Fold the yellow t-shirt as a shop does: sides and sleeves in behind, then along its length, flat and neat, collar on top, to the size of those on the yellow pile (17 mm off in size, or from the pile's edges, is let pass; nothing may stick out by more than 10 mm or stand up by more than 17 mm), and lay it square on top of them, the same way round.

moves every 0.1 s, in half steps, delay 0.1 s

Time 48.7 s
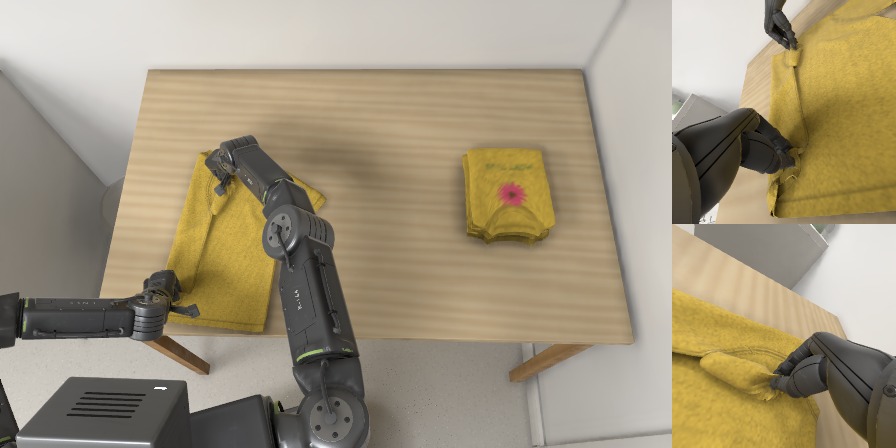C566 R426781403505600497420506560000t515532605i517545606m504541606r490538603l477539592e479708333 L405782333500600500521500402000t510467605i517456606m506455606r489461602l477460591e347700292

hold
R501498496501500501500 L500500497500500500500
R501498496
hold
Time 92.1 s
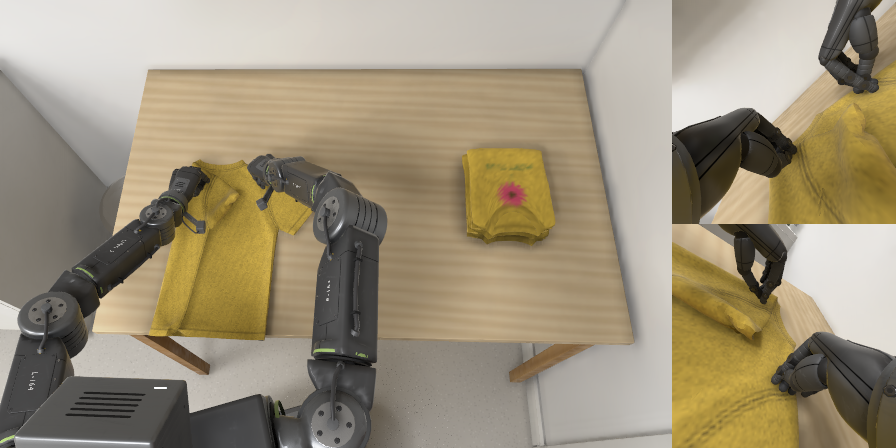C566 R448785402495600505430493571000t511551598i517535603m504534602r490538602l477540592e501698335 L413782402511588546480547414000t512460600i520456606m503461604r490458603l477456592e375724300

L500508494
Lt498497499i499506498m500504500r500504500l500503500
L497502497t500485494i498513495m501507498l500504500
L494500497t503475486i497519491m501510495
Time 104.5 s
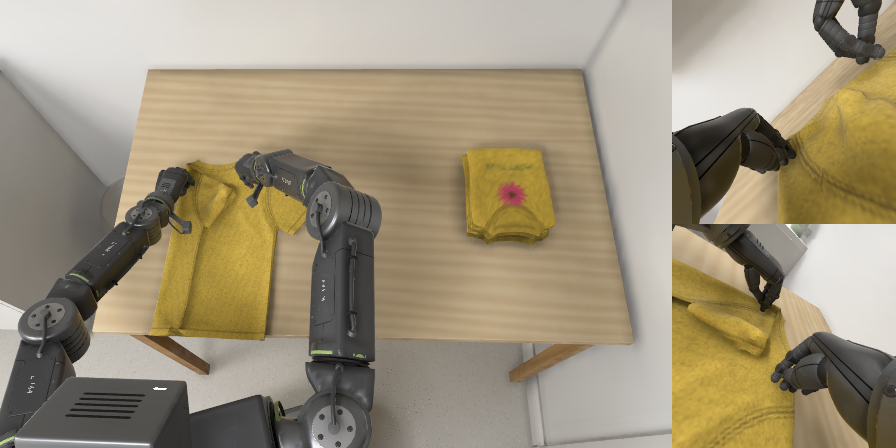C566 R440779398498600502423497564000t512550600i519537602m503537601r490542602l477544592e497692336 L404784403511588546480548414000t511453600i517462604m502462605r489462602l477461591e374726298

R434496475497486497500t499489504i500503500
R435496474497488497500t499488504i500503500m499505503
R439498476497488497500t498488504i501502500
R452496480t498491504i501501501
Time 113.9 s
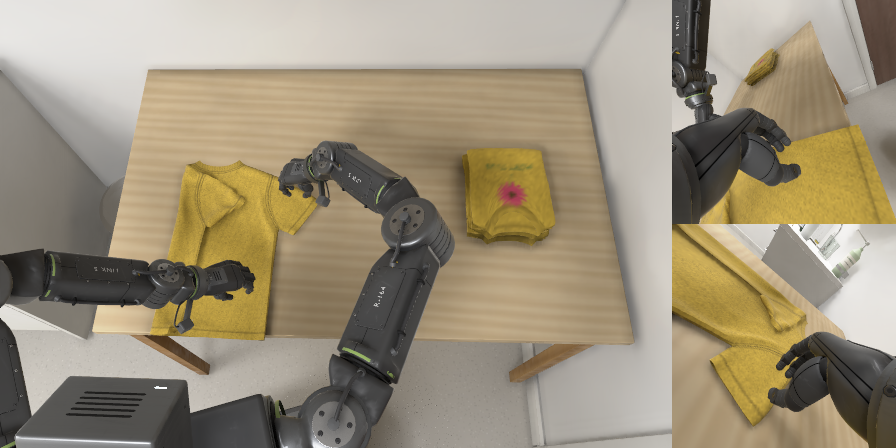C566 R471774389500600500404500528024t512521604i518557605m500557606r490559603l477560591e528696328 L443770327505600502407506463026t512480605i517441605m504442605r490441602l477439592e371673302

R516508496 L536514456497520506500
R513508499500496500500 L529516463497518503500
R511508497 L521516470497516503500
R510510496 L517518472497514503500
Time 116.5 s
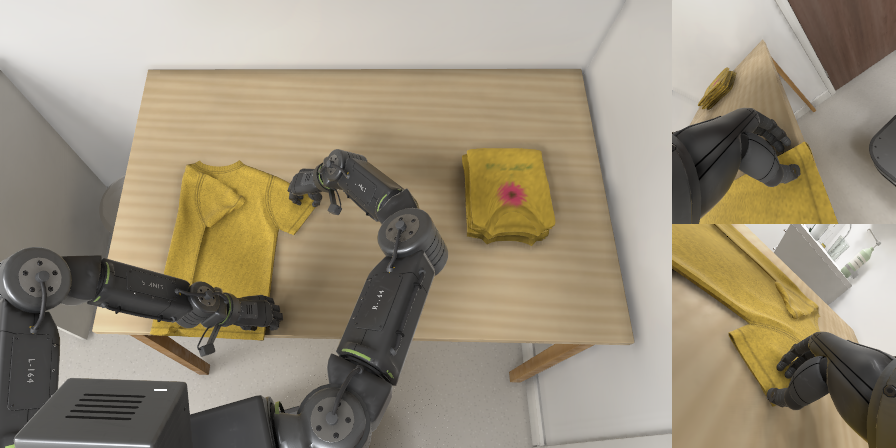C566 R474785389500600500403500524024t512520605i517557605m501557605r490559603l477560591e526704329 L452785315500600500401500487026t512480604i517441605m504442605r490441602l477439592e384683307

R499506499499498499500t500502500m501502500 L497506500
R499504499m502502500 L497504500t502500500
Rm503501500
R499504496500500500500 L499502499
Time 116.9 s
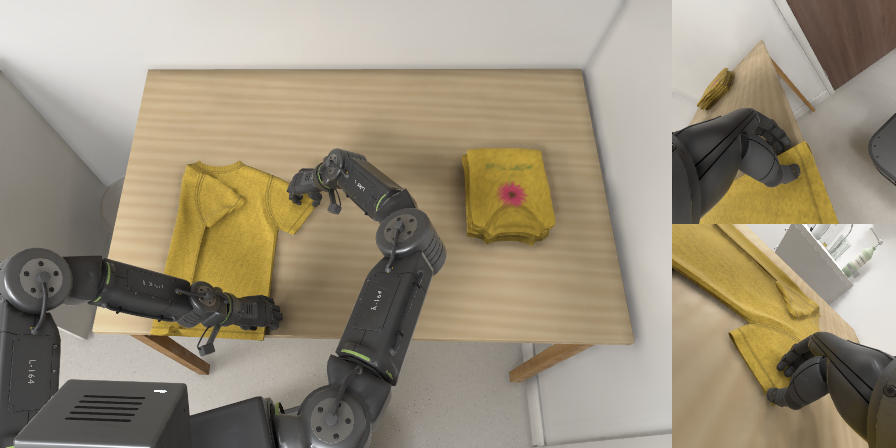C566 R474785389500600500403500523024t513520605i517557605m504558605r490559603l477560591e525704329 L452785315499600500401499488026t512480604i517441605m504442605r490441602l477439592e384683307

Rt499502499i500501501
Lt501501501
hold
Ri501501500 Lt502501501
Rt500501500i501502500m499501500
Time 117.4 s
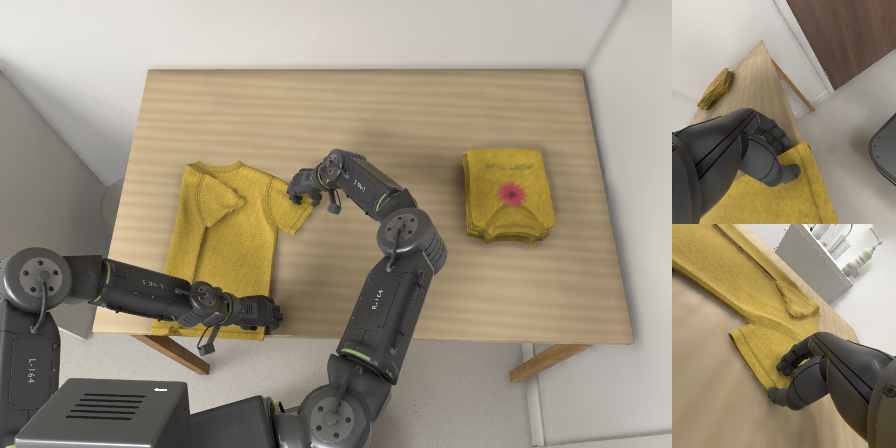C566 R474785389500600500403500523023t512522604i518557605m504558605r490559603l477560591e526704329 L452785315499600500401499488026t512480605i517441605m504442605r490441602l477439592e384683307

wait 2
Rm499501501
Rt501500501
Ri500501501r500498500l500499500 Lt501499500i500501500m500501500r500502500l500501500
R499502499t501504500i500496500m500496500r500494500l500495500 Lt501495500i500505500m500505500r500506500l500505500
Rt501505500i500495500m500495500 Lt500495500
Ri500494500m500495500r500494500l500495500 Lt500495500i500505500m500505500r500506500l500505500
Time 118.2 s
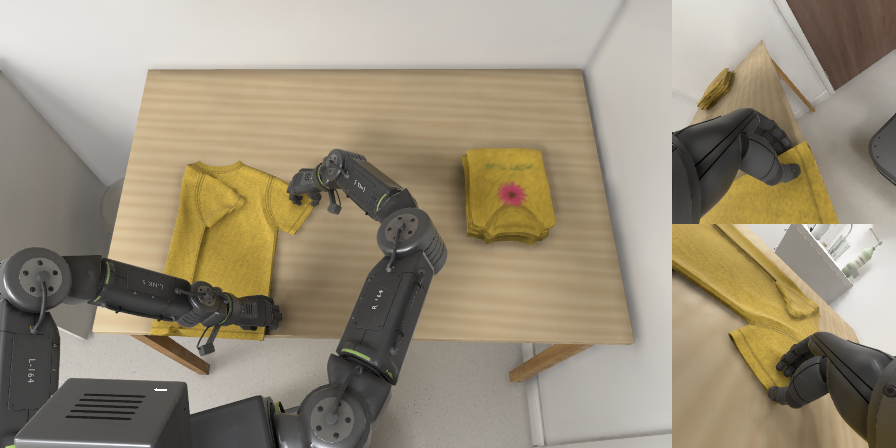C566 R474785389500600500403500523018t513524605i518555605m503555605r490554603l477556591e525704329 L452785315499600500401500488021t512478605i517445605m504445605r490446602l477443592e384683307

R500504497t500505500i500495500m500495500r500494500l500496500 Lt500494500i500505500m500505500r500506500l500505500
Rt500505500i500494500m500495500r500494500l500496500 L500502500t501494500i500505500m500505500r500506500l500505500
Rt500505500i500494500m500495500r500494499l500496500 Lt501493499i500505500m500505500r500506500l500505500
Rt500505500i500494500m500495500r500494499l500496500 Lt501492499i500505500m500505500r500506500l500505500
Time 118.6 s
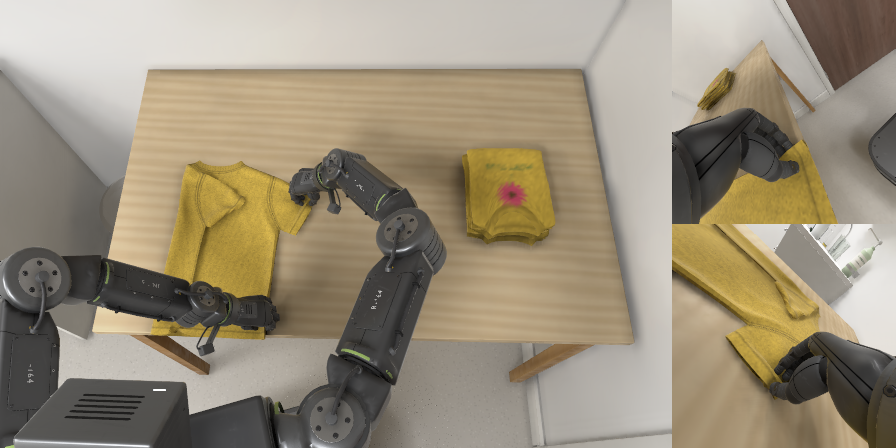C566 R474784389500600500403500523007t513529605i518548606m503549605r490547602l477551591e525704329 L452785315499600500401499488011t512474605i517451605m504451605r490453603l477449592e384683307

Rt500506500i499493500m500495500r500494500l500496500 Li500505500m500505500r500506499l500505500
Rt500506500i499493499m500495500l500496500 Lt500494500i500506500m500505500r500506499l500505500
Rt500508499i500493498m500494499r500495500l500496500 L499504499t500494500i500506499m500505500r500506500l500505500
R499504496t500503499i500494498m500494500l500495500 Lt500497499i500507498m500506499r500504500l500505500
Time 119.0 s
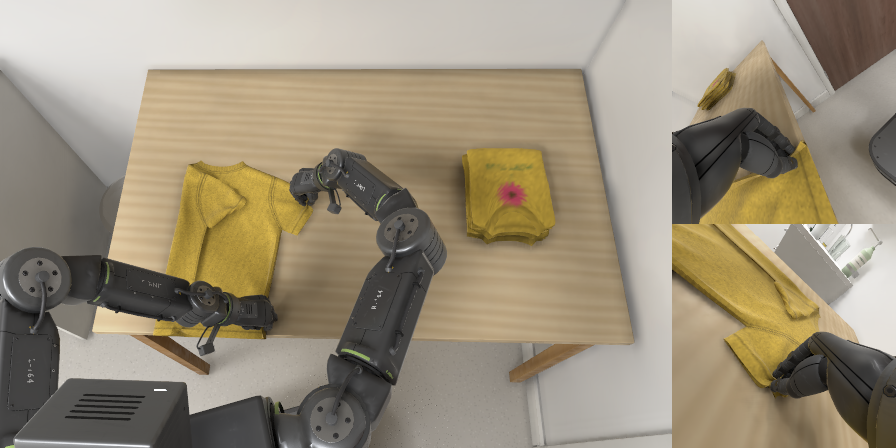C566 R474784389500600500403500523000t513531606i518543606m503544605r490541602l477546592e525704329 L452785315500600500401500488002t512470605i517456606m504456606r489460602l476455592e384683307

Rm500495500l500495500 L499504499t501495498l501505500
Rt501513496i499495498m500498499l500495500 Lt502481493i499509496m500504497
R500504497t503527489i498489495m501496496 L499502499t504470487i498515494m500506496
Rt505537481i498483492m501493495 Lt506463481i498518491m501508495
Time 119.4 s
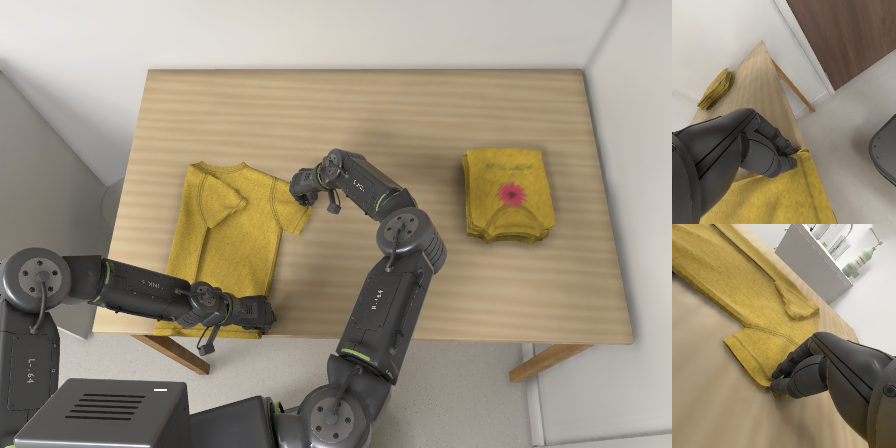C566 R474784389500600500403500523000t512533605i517543606m503542605r490538602l476540592e526704329 L452785315500600500401500488000t512469605i518458606m503458605r489462602l477460592e384683307

Rt505537479i498481490 Lm501509495
Ri499480490 Lt505464480i497519490m500510494
L499504499
Rm501490495
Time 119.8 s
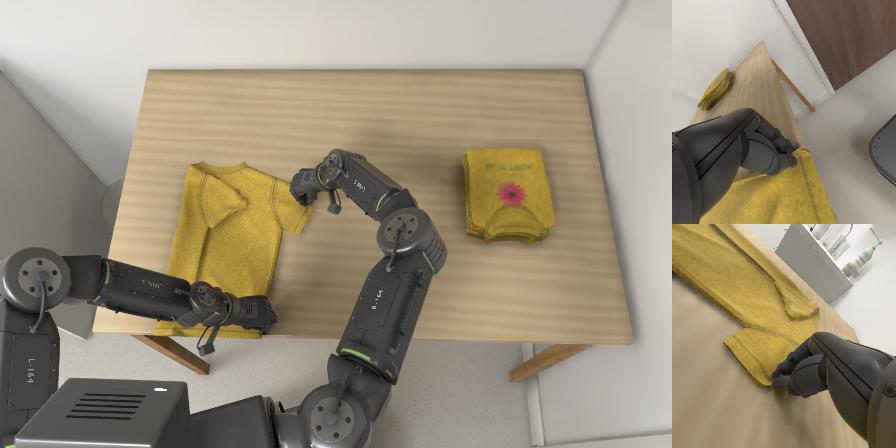C566 R474785389500600500403500523000t512535605i518542605m503543605r490538602l477539592e526704329 L452785315500600500401500488000t512468605i518457606m505457606r489462602l477460592e383683307

hold
L497502500
hold
hold
R499504496
L499504499
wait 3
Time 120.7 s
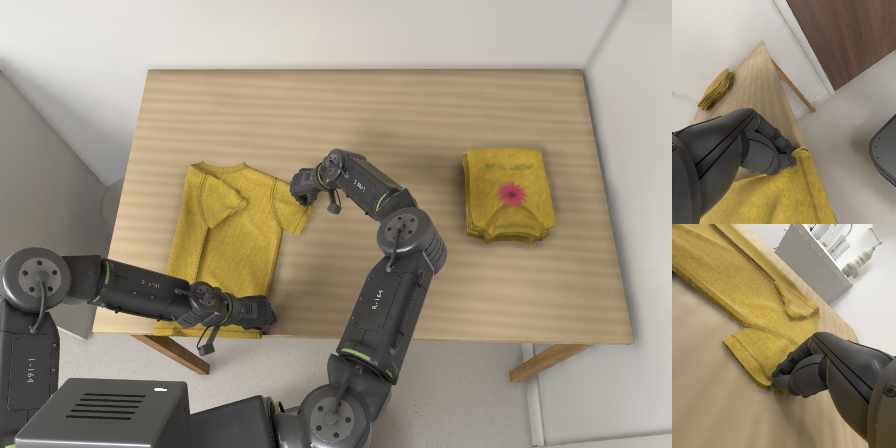C566 R474785389500600500403500523000t513535605i518542605m507543605r490538602l477539592e526704329 L452785315500600500401500488000t512468605i518457606m505457605r489462602l477460592e383683307

hold
R499492496 L497498500500500497500
R496482496500500503500 L497492500500500494500
R494470497501500504500 L494488500501500493500
R492462497501500504500 L493484499501500493500
R490458496501500504500 L492482497503500492500
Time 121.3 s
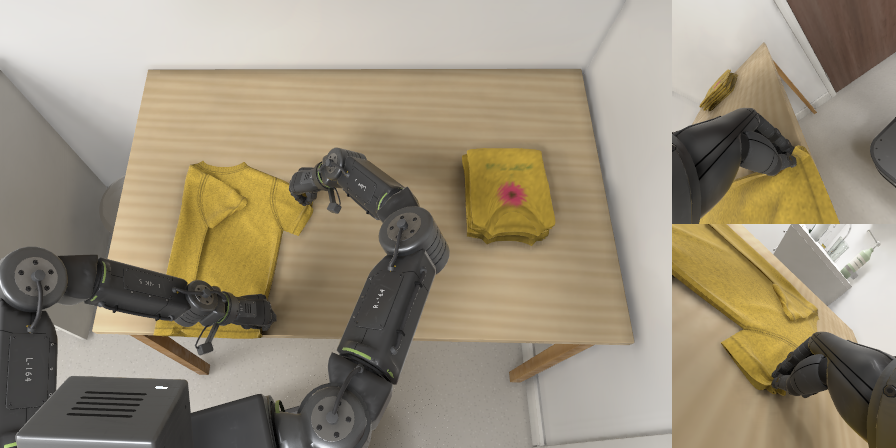C566 R474782389499600500403499523000t513535605i518542605m507543606r490538602l477539592e527702328 L452784316502600500401502488000t512468605i518457606m505457605r489462602l477460592e380684306

R487458496501500504500 L492480497501500490500
R486458497501500504500 L490480499501500490500
R484458498500500506500 L490482499500500492500
R482456498 L489482497500502492500
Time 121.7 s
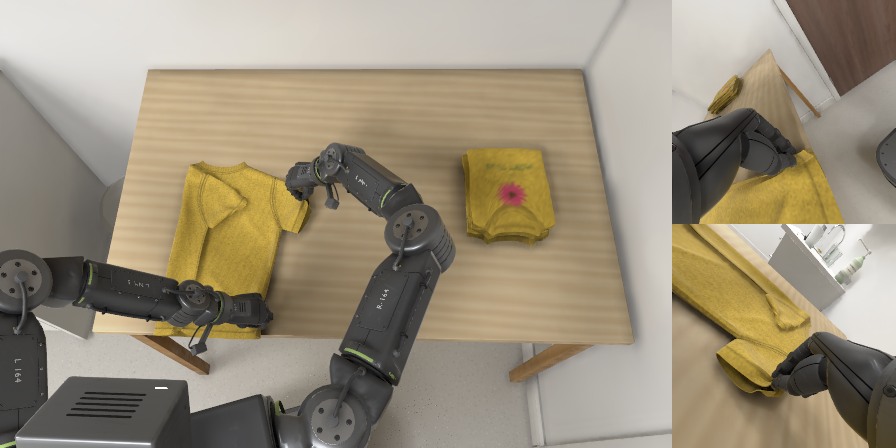C566 R472775389496600501403496523000t513535605i518542605m507543606r490538602l477539592e529698328 L451780316508600501401508488000t512468605i518457606m505457605r489462602l477460592e374684305

R477456500500500506500 L486482497501502490500
R470456498501500504500 L484482498501500490500
R465458498501500504500 L480482500501500490500
R460458500501500504500 L479482498501500490500
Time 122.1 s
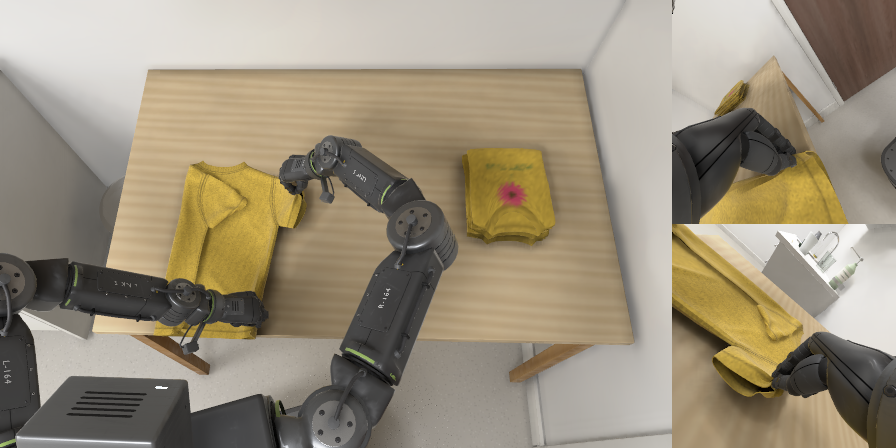C566 R468768390494600501403494524000t513535605i518542605m507543606r490538602l477539592e528695328 L449777316513599501402513488000t512468605i518457606m505457605r489462602l477460592e368685303

R458462500501500504500 L476482498502502487500
R455466500501500504500 L476486498502502487500
R451470498 L475488500502502487500
R448474498500500503500 L473490498501500490500
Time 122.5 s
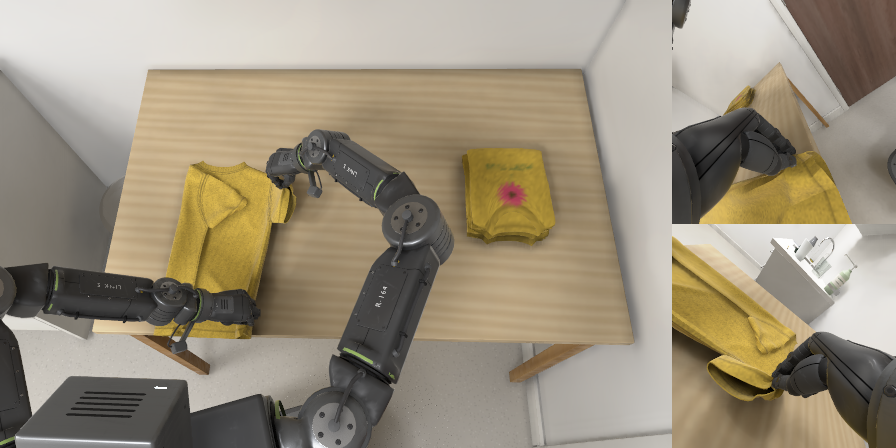C566 R461762390491600502403491523000t513535605i518541605m507543606r490538602l477539592e526692329 L446775316519598502402519489000t512468605i518457606m505457605r489462602l477460592e360687300

R445476501 L470490498501500490500
R442480501 L469492500501500490500
R441484500501500501500 L469494500502502487500
R439490498 L469496500502502487500
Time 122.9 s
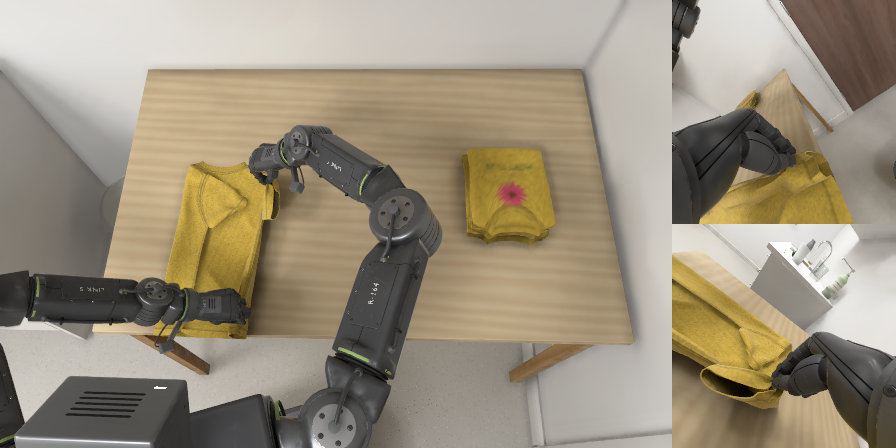C566 R452759391491600502403490524000t513535605i518541605m507543606r490538602l477539592e520691332 L441773316525597503404525490000t512468605i518457606m505457605r489462602l477460592e353690296

R438496500 L469498500502502487500
R439502501 L469500500500500489500
R439508501 L470504498500500489500
R442512501501500499500 L472506500500500489500
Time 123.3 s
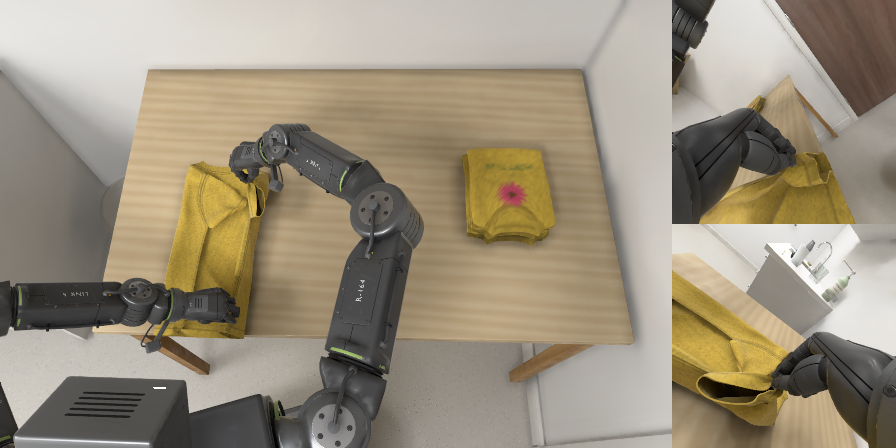C566 R441758391490600502403490523000t513535605i518541605m507543606r490538602l477539592e512691334 L436773317532595503406532491000t512468605i518457606m505457605r489462602l477460592e346694292

R443516500500500497500 L472508500501502490500
R446518500 L472508500501502490500
R449520500500500497500 L475510500501502490500
R453524498500500497500 L476510498500500489500
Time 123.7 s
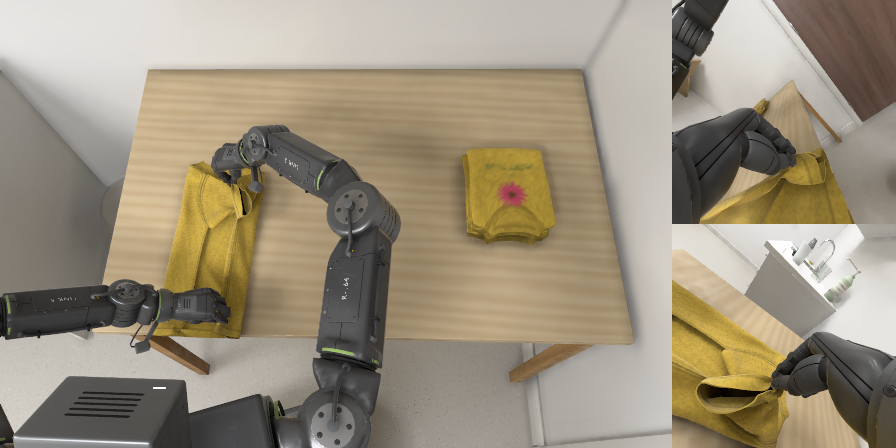C566 R432761392492600502403492523000t513535605i518541605m507543606r490538602l477539592e503694335 L432774317538593503408538492000t512468605i518457606m505457605r489462602l477460592e341698288

R456528498500500497500 L479512498501500490500
R460534500499500496500 L480514500501500490500
R463536500500500494500 L482516498501500490500
R469536500 L483516500501500490500
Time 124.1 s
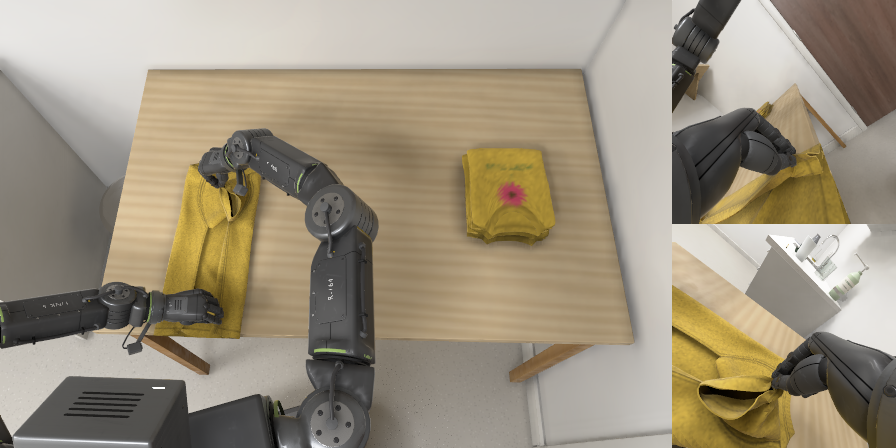C566 R425766392494600501403494523000t513535605i518541605m507543606r490538602l477539592e494698336 L428776317543590503410543492000t512468605i518457606m505457605r489462602l477460592e338703284

R473536498501500496500 L484516498501500490500
R479534498501500496500 L489516497501502490500
R482534498500500494500 L492516497501502490500
R484534498 L493516499
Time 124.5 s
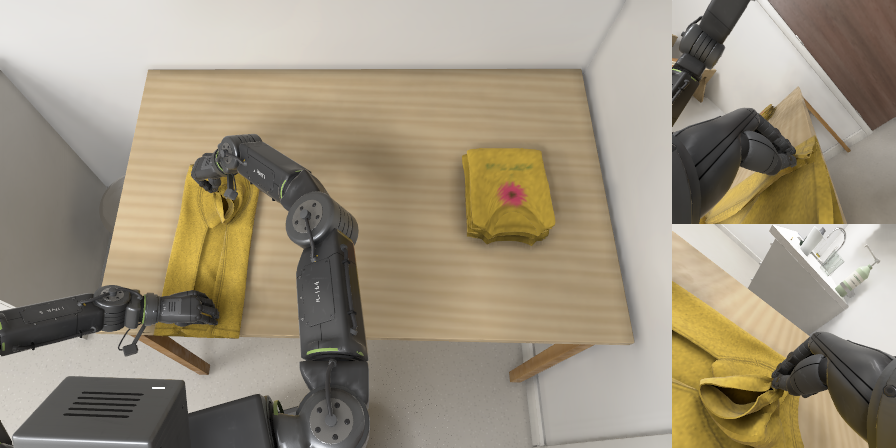C566 R420773393497600501403497523000t513535605i518541605m507543606r490538602l477539592e487703335 L426779317548587504413549493000t512468605i518457606m505457606r489462602l477460592e337708281

R486534497499500496500 L493516499501500493500
R489534497 L494514500501500493500
R492530497500502497500 L496512499
R496520496 L499510499501500496500
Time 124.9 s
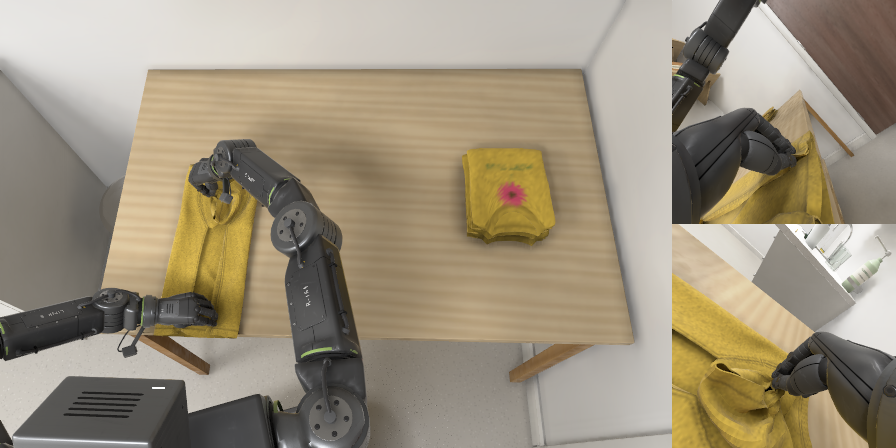C566 R418779393499600500403499523000t513535605i518541605m507543606r490538602l477539592e481709333 L425782317552585504415552493000t512468605i518457606m505457606r489462602l477460592e337712280

hold
R501502496501500499500
hold
hold
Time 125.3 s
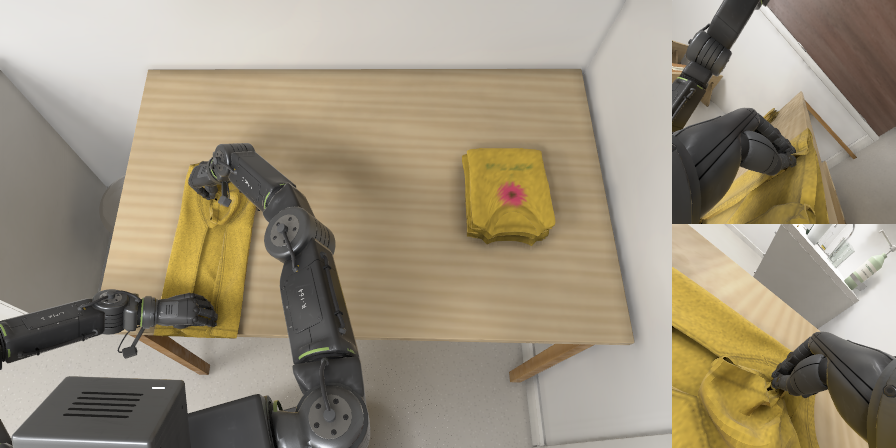C566 R417781393500600500403500524000t513535605i518541605m507543606r490538602l477539592e480709333 L425783317553584504416554494000t512468605i518457606m505457606r489462602l477460592e337713279

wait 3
R504498496 L504498499
hold
hold
L501500499
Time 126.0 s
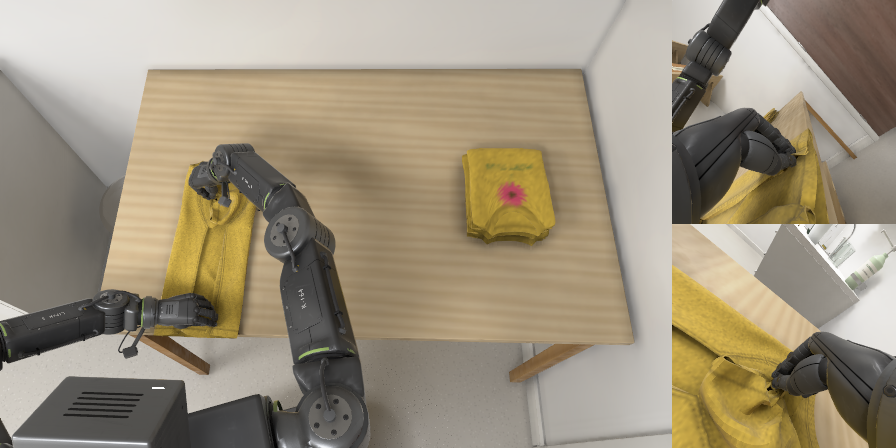C566 R418781393500600500403500524000t513535605i518541605m507543606r490538602l477539592e480709333 L425783317553584504416554494000t512468605i518457606m505457606r489462602l477460592e337713280

R503496497
hold
hold
hold
R501498496
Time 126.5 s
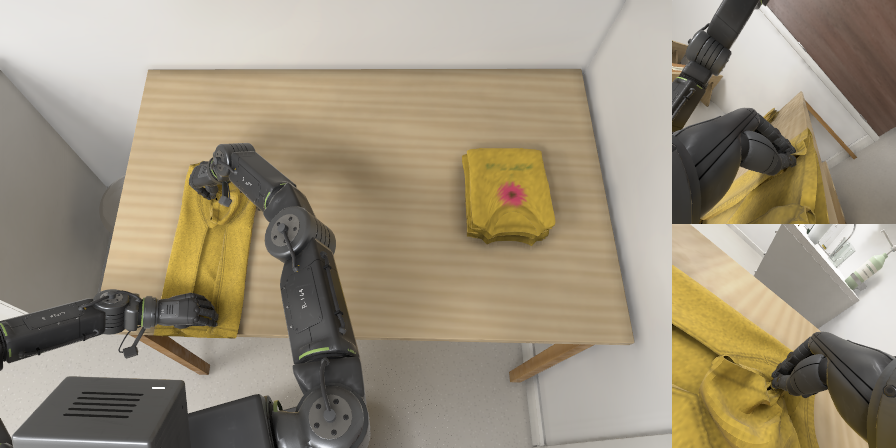C566 R418781393500600500403500524000t513535605i518541605m507543606r490538602l477539592e480709333 L425783317553584504416554494000t512468605i518457606m505457606r489462602l477460592e337713280

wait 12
R499496496
R493492496500502503500 L499496499499500501500
R489490497500504503500
R486490497500506503500 L497496497
R484492498501506504500 L497496497
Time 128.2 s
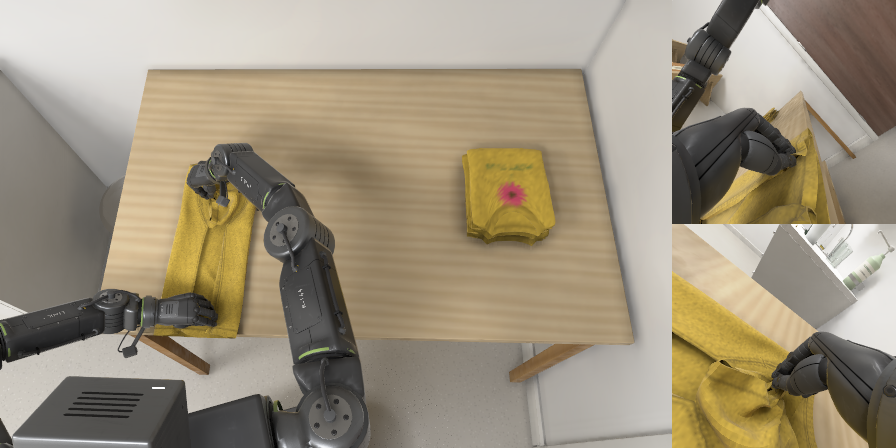C566 R416780393499600500403499525000t513535605i518541605m507543606r490538602l477539592e479709333 L425782317553585504416553493000t512468605i518457606m505457606r489462602l477460592e337712280

R483494497501506504500 L497496497
R483494497501506504500 L496498499
R483496497501506504500
R483498497501506501500
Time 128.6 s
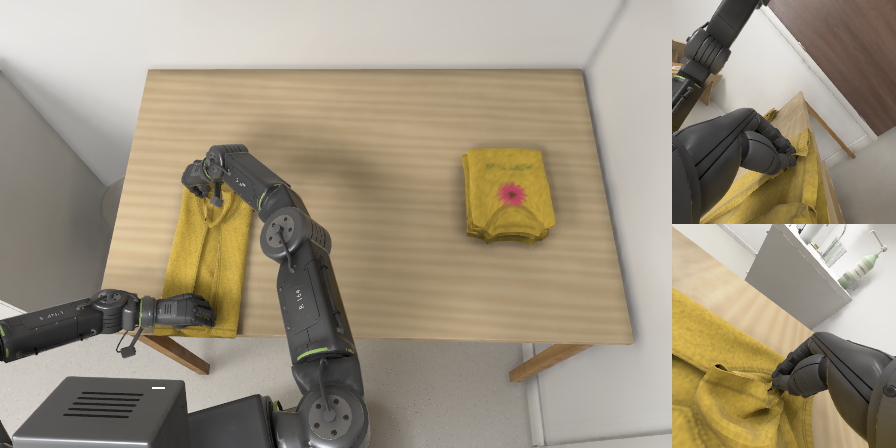C566 R413779393497600501404497529000t513535605i518541605m507543606r490538602l477539592e478709332 L424782317553585504416553493000t512468605i518457606m505457606r489462602l477460592e336712279

R483500497501506501500 L499500499
R484502498501506501500 L499500499
R486502497501506501500 L497500497
R487504496 L499500499
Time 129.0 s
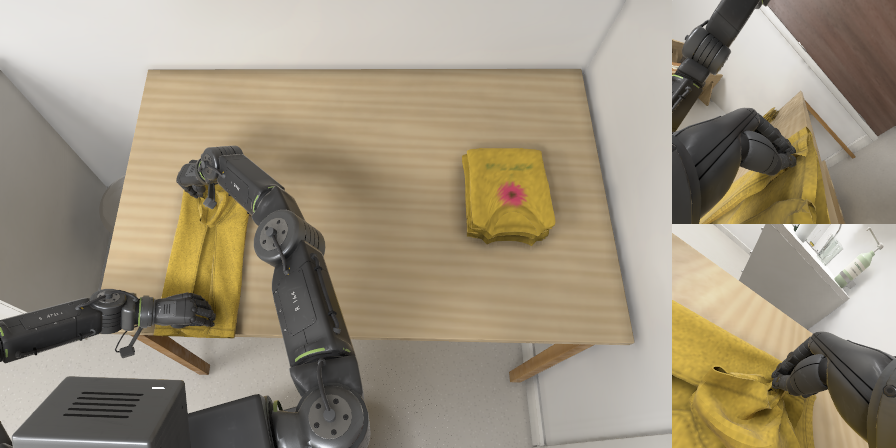C566 R410780393496600501405496532000t513535605i518541605m507543606r490538602l477539592e475710331 L423782317553585504415553493000t512468605i518457606m505457606r489462602l477460592e336712279

R492504497501504501500 L499500499
hold
R499500496
hold
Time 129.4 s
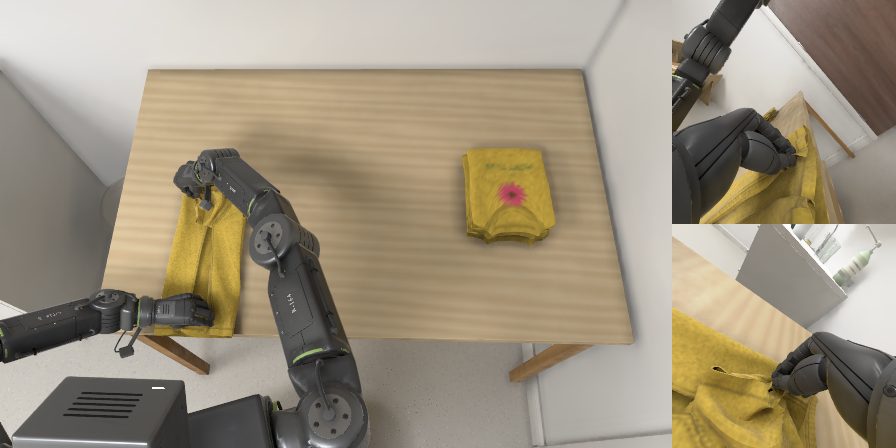C566 R408781393495600502406495534000t513535605i518541605m507543606r490538602l477539592e473711331 L423783317553585504415553493000t512468605i518457606m505457606r489462602l477460592e336712279

R501498496
hold
hold
hold
R506498494
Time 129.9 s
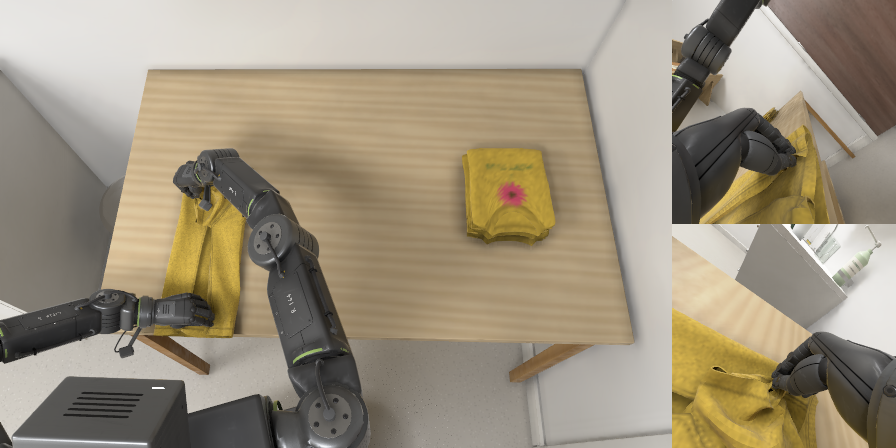C566 R408781394495600502406495534000t513535605i518541605m507543606r490538602l477539592e473711330 L423783317553585504415553493000t512468605i518457606m505457606r489462602l477460592e336712279

R510498496 L503500497
R513498496499498499500
R514500497499496499500 L504500499
R516500496499496496500 L504500499
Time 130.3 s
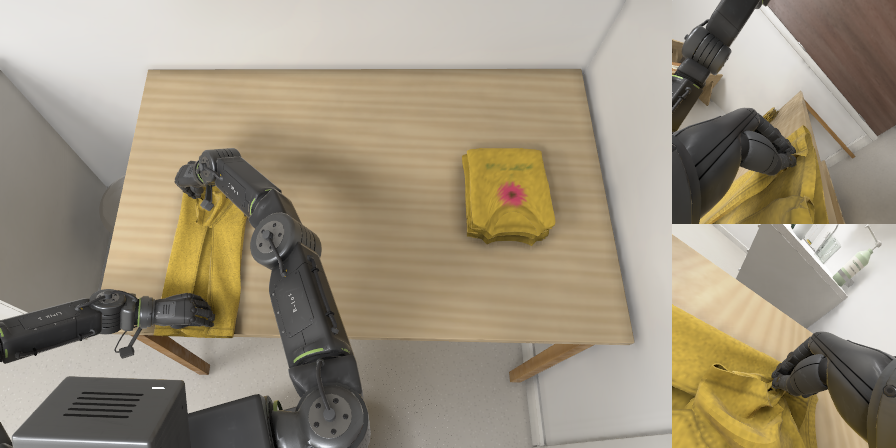C566 R409781393496600501406496533000t513535605i518541605m507543606r490538602l477539592e474711331 L423783317553585504415553493000t512468605i518457606m505457606r489462602l477460592e336712279

R516500496500496497500
R517500494500496497500
R517500494500496497500 L503500497
R518500496499496496500 L504500499
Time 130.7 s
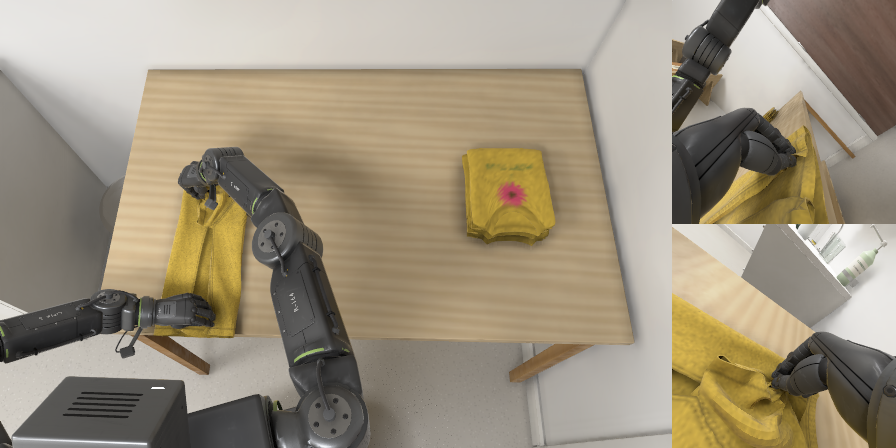C566 R412781393498600501405498530000t513535605i518541605m507543606r490538602l477539592e475711331 L423783317553585504415553493000t512468605i518457606m505457606r489462602l477460592e336712279

R516500496499496496500 L506500497
R513500496499496499500
R513500496499496499500 L503498497500502500500
hold
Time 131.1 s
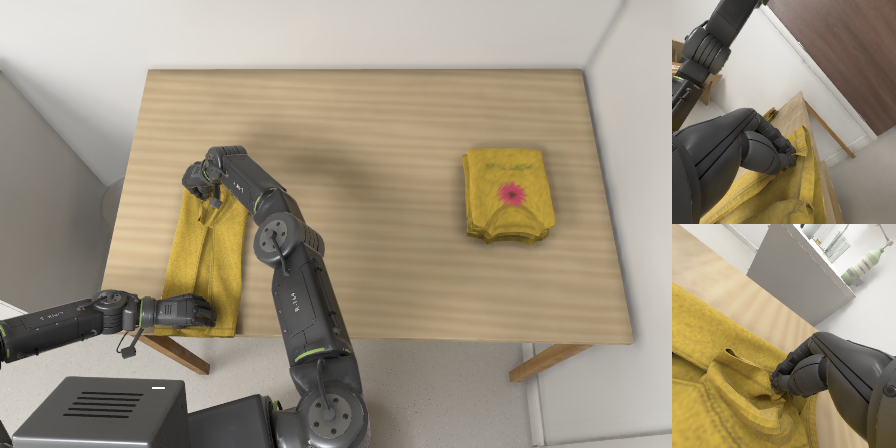C566 R414782393499600500404499528000t513535605i518541605m507543606r490538602l477539592e475711331 L424783317553585504416553494000t512468605i518457606m505457606r489462602l477460592e337713279

hold
hold
L501500499
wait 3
R501496496t504531483i498485493m497491495r500502500l500502500 L501498499t505469483i498518491m499509495r500498500l499499500
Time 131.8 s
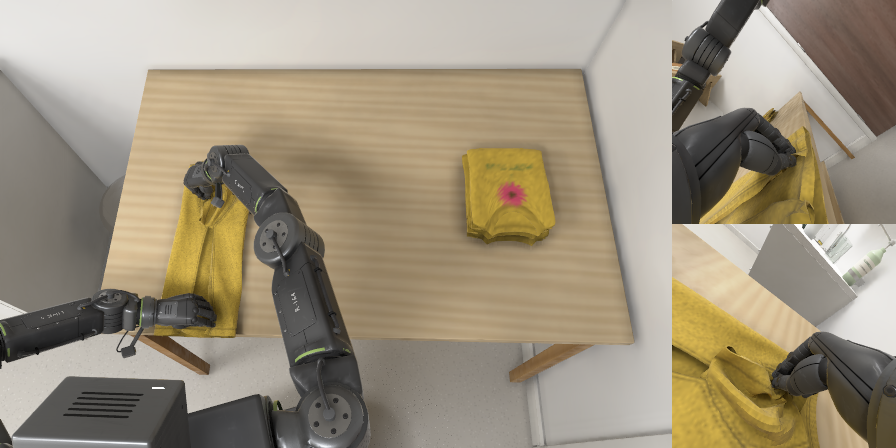C566 R414782393500600500404500528000t513535605i518541605m507543606r490538602l477539592e475711331 L424783317553585503415553494000t512468605i518457606m505457606r489462602l477460592e337713280

R499496496t502515492i499497497m497498497r499507500l500505500 L501496499t502484493i500504498m499500498r500493500l498493501
R496496496501500501500t501495499i500510501m498508500r499515500l499513501 L499494499t501502498i500493499m499491499r499485501l498486501
R496496496t501488500i500513501m500510500r500515500l500513501 L499494499t500511500i499488500m500487500r500484500l500485500
R496496496501502501500t501486501i500513500m500512501l500512500 L496494499503498500500t500513501i499487500m500488501r500489500
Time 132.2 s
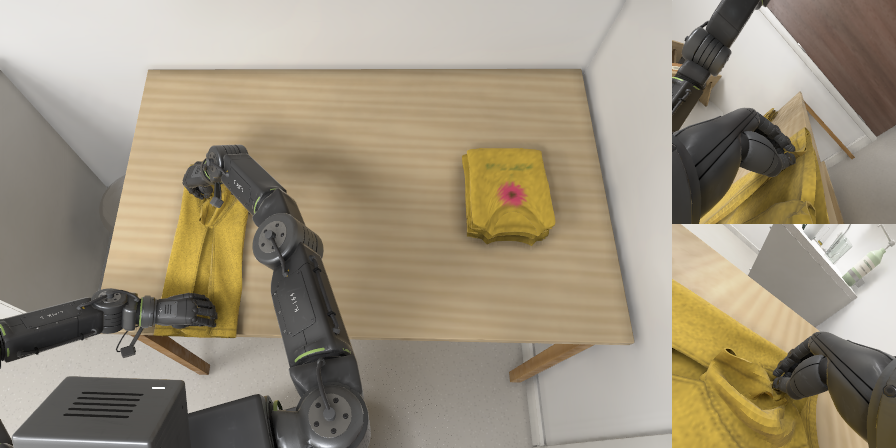C566 R413782393499600500404499527005t513532604i518550606m504550605r489551602l476551592e475712331 L424782317553585503415553494006t513469603i518451605m503449604r489449603l475448593e336712280

R496496496t500490501i500507499m500506500 L496494499i500493500m500494501
R496496496501502501500t500497500i500502499r500502500l501504499 L496494499t500503500m500499500l501498499
R493496496501502501500 L496494499i500501500
R492496497503502503500i500499500 L494494500
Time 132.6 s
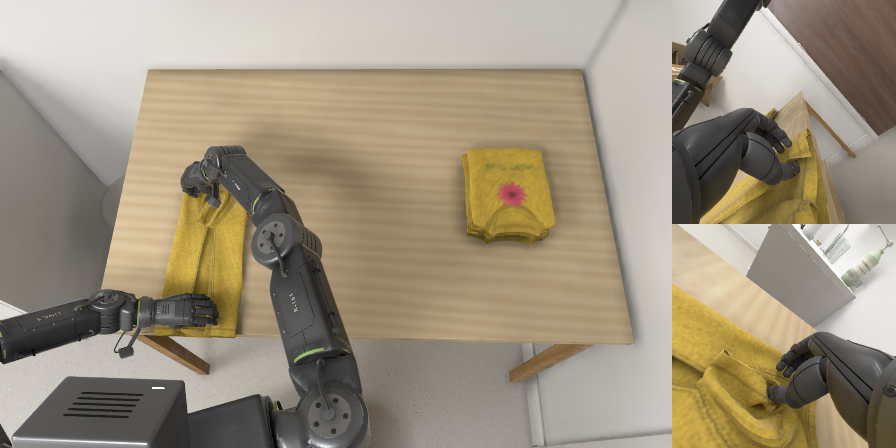C566 R412781393499600500404499529020t513523604i518556605m504556605r489556602l477557591e474712331 L423782317553585505416553494021t513477604i518444605m503444605r489444602l477443591e336712279

R490494496503504503500 L493496499499500501500l500499500
R489494497 L490496499500498503500
R487494496501504504500 L490496499
R487494496501506504500 L487494498500496503500
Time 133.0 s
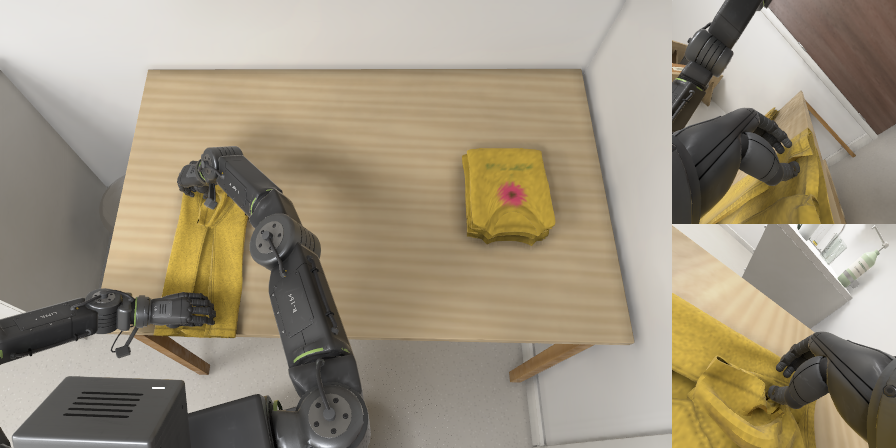C566 R410781394497600501405497530020t513523604i518556605m504556605r489556602l477558591e473712330 L421781317552585505415552493020t513477604i518444606m503444605r489444602l477442591e335711278

R487492496501506504500 L487494498
R490492496 L487494498499496504500
R493492496500504503500 L486492500500496506500
R499490496501504501500 L484490501500494506500
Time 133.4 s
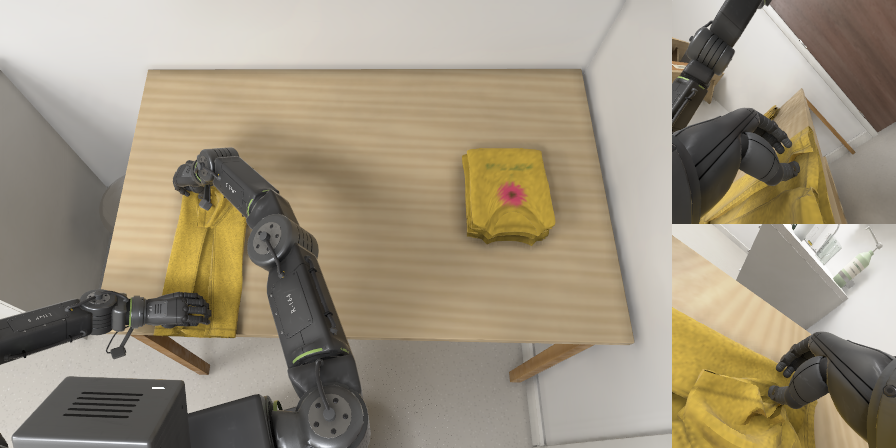C566 R408780394495600502406495533020t513523604i518556605m504556605r489556602l477558591e472711330 L419780317550586506414551491020t513477604i518444606m503444605r489444602l477442591e333709277

R504486496501504501500 L483488503500492506500
R510482496500504500500 L483484506497490506500
R513476496 L482478510499486507500
R520474494 L479474513497482508500
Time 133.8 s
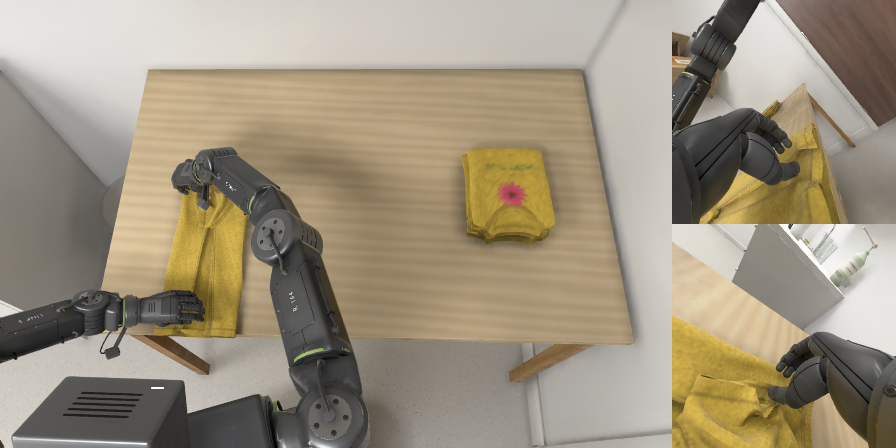C566 R408778394495600502407495535020t513523604i518556605m504556605r489556602l477558591e476708332 L415778319547588508413548486020t513477604i518444606m503444605r489444602l477442591e331705275

R523470495500502500500 L477470517497478508500
R528466495 L474466520499476510500
R531464495500502500500 L476464521497474511500
R535460496500502500500 L474460522497472511500
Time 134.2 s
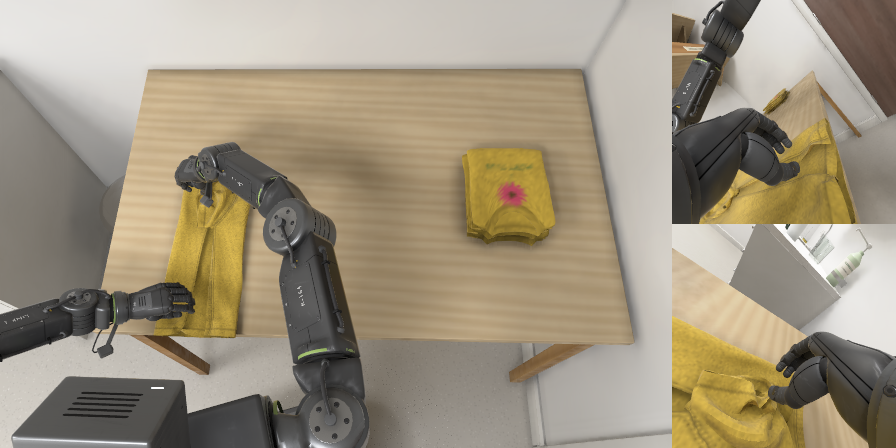C566 R412773393495600503407495536020t513523604i518556605m504556605r489556602l477558591e482701334 L411773322541590512413543474020t513477604i518444606m503444605r489444602l477442591e329699272

R537462495 L474460522497472511500
R528472495 L480472517497480508500
hold
L497494503
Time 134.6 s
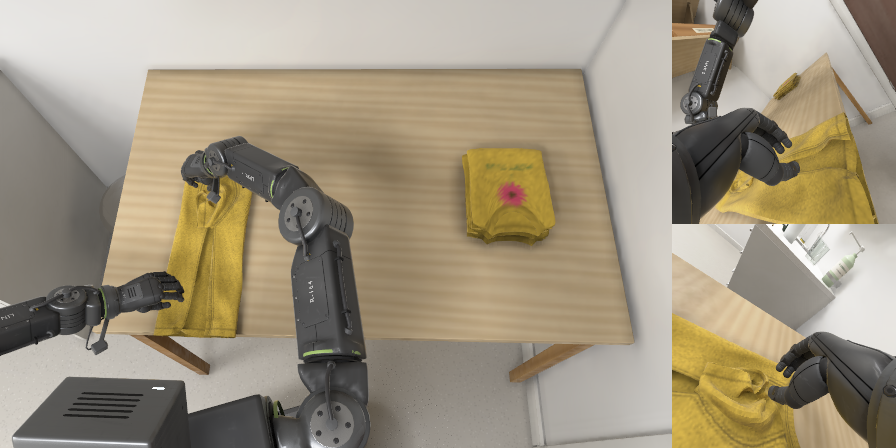C566 R417768393495600503407495537020t513523604i518556605m504556605r489556602l477558591e488696335 L407768325534593516415538462020t513477604i518444606m503444605r489444602l477442591e327693271

hold
hold
hold
R509496494500502503500t500505500i500496500m500495500r500495500l500496500 L501496516500492500500t500496500i500506499m500505500r500505500l500505500
R514496494500504503500 L498494533501486499500
